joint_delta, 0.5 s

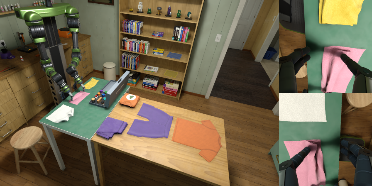R joints 22 -7 109 21 -69 145, 457 -332 830, -2 -1 -100, -98 -20 2, 80, tips 0 -49 145, 12 48 147, -12 48 147. L joints -52 17 81 -34 -79 -116, 442 -156 831, -3 -1 -100, 98 17 -3, 79, tips 0 49 146, 12 -48 146, -12 -48 147. Torso joints 658. Base. Camera 1686 -1157 1895, -37 72 -58, 87 49 6

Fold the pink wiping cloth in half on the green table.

R497506499485475509501t500500500i500500500m500501501 L503503500519489492501t500500500i500500500m500500500 B500500500
